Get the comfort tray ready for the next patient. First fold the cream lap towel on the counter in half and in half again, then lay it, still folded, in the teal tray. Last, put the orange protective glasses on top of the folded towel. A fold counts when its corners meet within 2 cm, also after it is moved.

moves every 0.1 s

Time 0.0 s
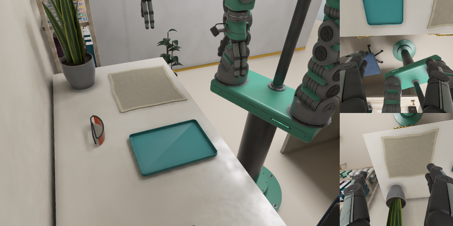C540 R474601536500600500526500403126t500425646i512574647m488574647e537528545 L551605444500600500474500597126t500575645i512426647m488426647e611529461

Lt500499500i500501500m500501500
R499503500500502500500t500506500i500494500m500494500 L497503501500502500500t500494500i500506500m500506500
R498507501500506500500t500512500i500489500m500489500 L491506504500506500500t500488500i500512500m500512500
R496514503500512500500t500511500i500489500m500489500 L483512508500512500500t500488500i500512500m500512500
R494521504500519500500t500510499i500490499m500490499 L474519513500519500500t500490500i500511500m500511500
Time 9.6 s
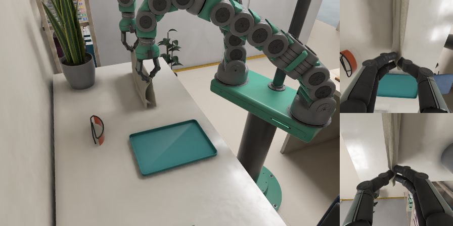C540 R455637540500600500406500467000t500487645i512502646m488502646e515545536 L479637472497600500594503533000t500510645i512494647m488495647e543571471

R523508504 L522508504500500497500
R526517507 L525516507
R526521508 L527522508
R526524508e514504498 L527522508
R526524508 L526524508
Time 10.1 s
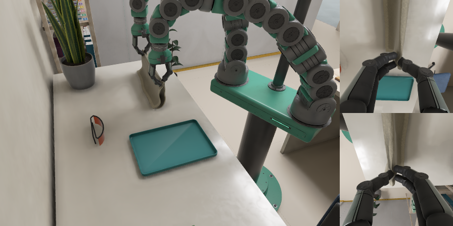C540 R468645543500600500406500467000t500487645i512502646m488502646e524545537 L492645475500600500594500533000t500510645i512494647m488495647e554563473

R526524509 L526523508
R526523508 L527523508
R526523508 L527524508
R527524508 L526523507
R525523508 L525523507
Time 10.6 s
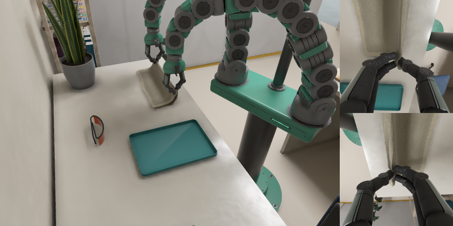C540 R482658547500600500406500467000t500487645i512502646m488502646e530547539 L506658479499600500594500533000t500510645i512494647m488495647e563560476

R522520507 L522520507
R516516506 L517517506
R513513504 L512513504
R509511503 L508511502
R504507502 L505508501
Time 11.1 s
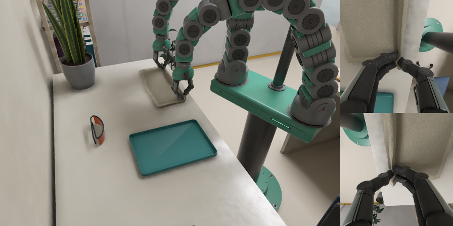C540 R491667550500600500406500467000t500487645i512502646m488502646e533550541 L515667482500600500594500533000t500510645i512494647m488495647e567561479

R502505501 L503505501
R501502501
L501500500
hold
L500500500
Ri500485492 Lt500478488
Rt500515493i500492495m500492495 Lt500485492i500511494m500511494
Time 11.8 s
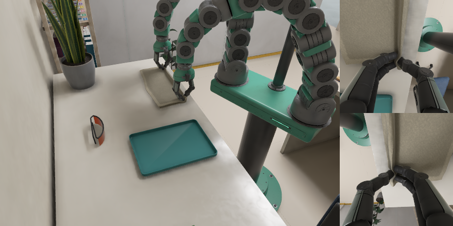C540 R492668550500600500406500467000t500487645i512502646m488502646e532550542 L516668482500600500594500533000t500510645i512494647m488495647e567562479

Rt500501498i500508499m500508499 Lt500501497i500496498m500495498
Rt500490500i500517500m500520500 Lt500513500i500484500m500483500
Rt500487501i500520501m500519501 Lt500516501i500482500m500481500
Rt500487502i500518501m500518501 Lt500516502i500484501m500483501
Rt500494501i500509501m500508501 Lt500507500i500493500m500493500
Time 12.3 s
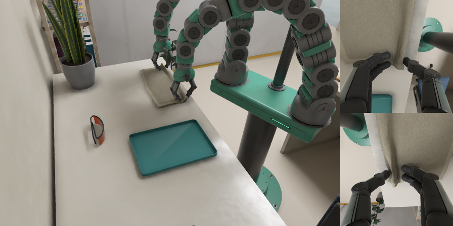C540 R492668550500600500406500467028t500476645i512521646m488521647e532550542 L516668482500600500594500533029t500524645i512478646m488478646e567562479

Rt500499500m500503500 Lt500501500
hold
R501497500 L501497500t500498500i500501500m500501500
R502493500 L502492500t500495498i500504499m500504499
R503487501 L503485501t500493498i500506499m500506499
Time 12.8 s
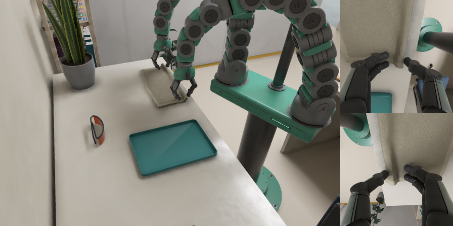C540 R492666550500600500406500467033t500475645i512524647m488524647e534549541 L516666482500600500594500533028t500523644i512478646m488477646e568561479

R503481500500501500500 L504479500t500501500i500499500m500499500
R503479494500505500500 L509473493
R504480486500510500500 L514469484m500497501
R505483473500517500500 L520466473t500502501e526477478
R505485463500523501500 L524464465e529476472
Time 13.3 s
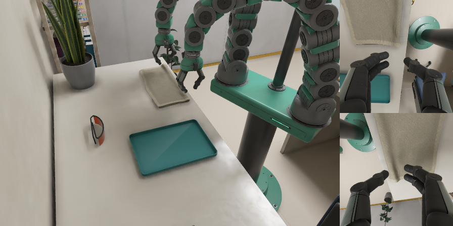C540 R494656542499600500401499486033t500475645i512524647m488524647e542545534 L524650474499600500594500533032t500525645i512476646m488476647e578551474

R505486457500527500500 L528465460500502499500e532477470
R505487455499529500500 L530467456499504500500e535479470
R505490454499529501500 L534475453499508499500
R506492454500529501500 L538481451500512499500
R505495455501529502500e521518454 L540486449500515499500
